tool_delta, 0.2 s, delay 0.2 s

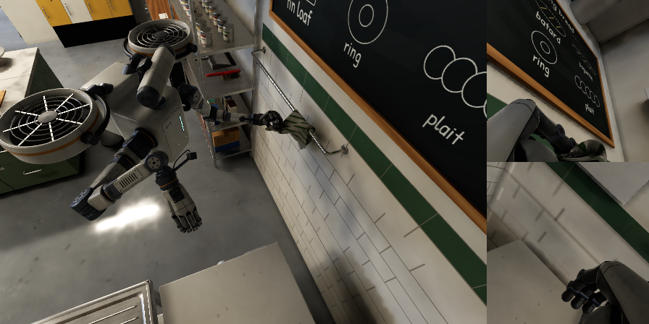R -168 759 341, 10 98 -15, 56 -18 -81, 47, tips 15 15 124, 21 78 125, 4 78 126, -13 78 122, -28 80 109. L 158 849 852, 37 -2 -93, -33 93 -15, 0, tips 16 -37 125, 22 -51 126, 8 -49 125, -12 -47 122, -28 -49 110. Camera 2082, 0 80 60, 100 0 0

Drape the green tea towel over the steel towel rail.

R500500500500500500501t500500500i500500500m500500500r500499500l500500500 L460544501498501529500t504461480i496523489m497510494r500499500l500500500
